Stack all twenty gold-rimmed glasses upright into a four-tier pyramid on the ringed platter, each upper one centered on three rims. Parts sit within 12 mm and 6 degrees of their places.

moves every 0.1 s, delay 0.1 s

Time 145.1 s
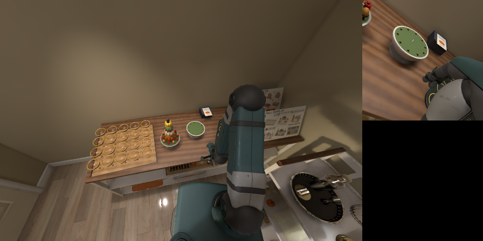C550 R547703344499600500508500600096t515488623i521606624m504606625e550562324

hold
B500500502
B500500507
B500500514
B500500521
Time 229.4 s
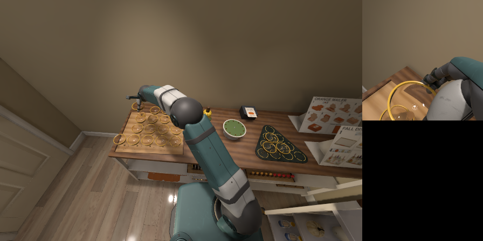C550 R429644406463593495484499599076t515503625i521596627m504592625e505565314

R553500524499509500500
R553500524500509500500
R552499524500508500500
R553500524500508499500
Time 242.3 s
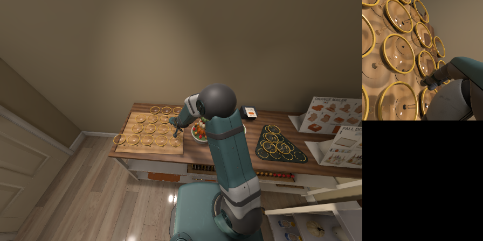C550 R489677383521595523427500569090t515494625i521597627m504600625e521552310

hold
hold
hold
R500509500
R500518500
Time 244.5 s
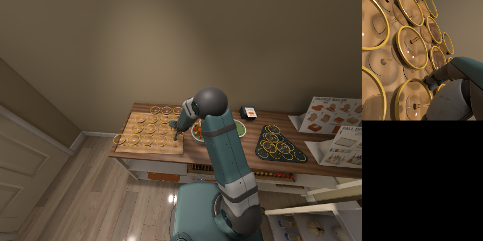C550 R489686384521595523427500569086t515496625i521596627m504598625e519558315

Rt500498500i500508498m500495500
Rm500495500
Rm500495500
Rm500495500
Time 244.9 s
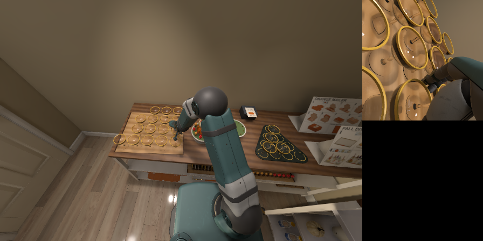C550 R489686384521595523427500569087t515495625i521602625m504592625e519558315

Rt500499500m500495500
Rm500499500
Rt500506501i500496501m500499500
Rt501515502i500492502m500497499
Rt501520502i500488503m500494499
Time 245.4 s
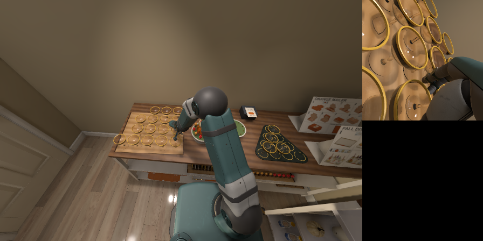C550 R489686384521595523427500569085t515495625i521600626m504589625e519558315

Rt500516501m500492499
Rm500490499
hold
Rt499514501i500496501m500489499
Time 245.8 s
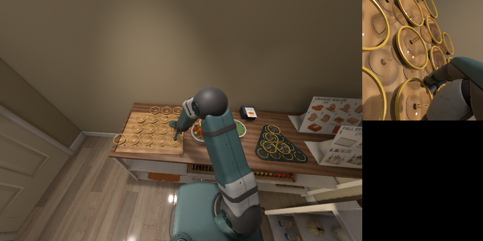C550 R488686384521595523427500569077t515500625i521594628m504590625e519558315

hold
R501493500
R501479500
R500463500
R500452499
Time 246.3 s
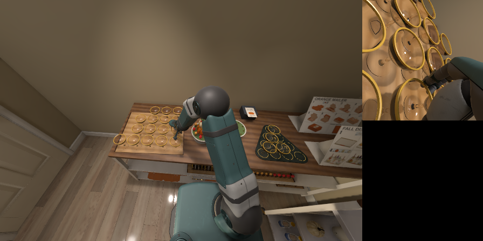C550 R489678384521595523427500569077t515500625i521594628m504590625e521553311

R501446501
R504444505500501500500
R508447512499502500500
R514451520499504500500
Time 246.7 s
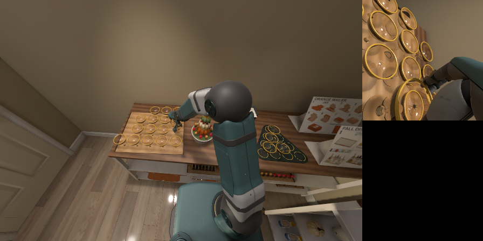C550 R490657385521595523428500569077t515500625i521594628m504590625e527542299

R520463529500506500500
R527477538500507500500
R531488545500508500500
R532495547500508500500
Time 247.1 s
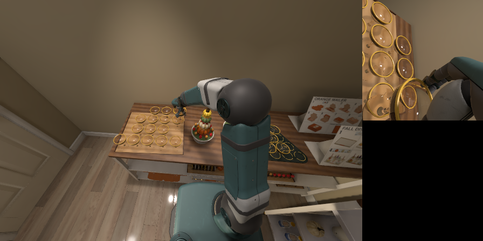C550 R499643399524595520435500576077t515500625i521594628m504590625e531543301

R533497546501508500500
R535498545501508500500t498514501m501490499
R537498543501508500500
R541498539501508500500
